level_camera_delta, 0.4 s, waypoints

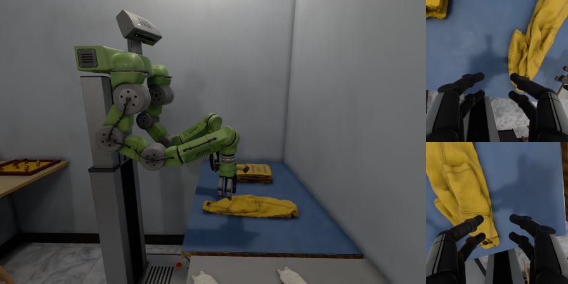R 61 443 857, 1 100 2, -35 2 -94, 45, tips 18 -31 146, 18 30 147, -18 30 147, -18 -30 147. L 20 413 1086, 8 97 -23, 24 -25 -94, 44, tips 19 30 147, 18 -30 147, -18 -30 146, -18 30 146. Base. Camera 563, 0 24 97, 100 1 0

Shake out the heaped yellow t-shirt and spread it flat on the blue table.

R503510519498487501501t500499501i500500500m500500500r500500500 L510500506498484504501t500500500i500500500m500500500r500500500 B500501500
